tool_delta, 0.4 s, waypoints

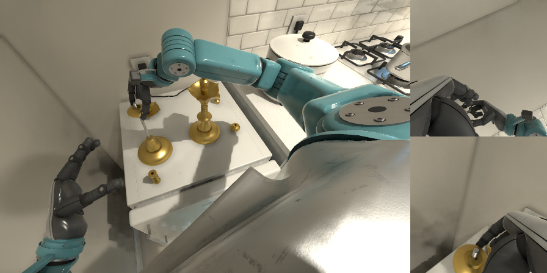R -194 338 352, -33 91 -26, -63 -1 78, 33, tips 15 13 124, 15 78 126, 6 44 63. L -197 283 149, 69 -35 63, 67 0 -74, 96, tips 15 12 123, 21 -106 124, 4 -106 125. Base. Head -43 53. Camera 561, 0 80 60, 100 0 0

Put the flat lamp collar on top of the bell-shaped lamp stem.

R473499558500508500485t501520497i502481497m500500500 L500500500 B500500500 E500500
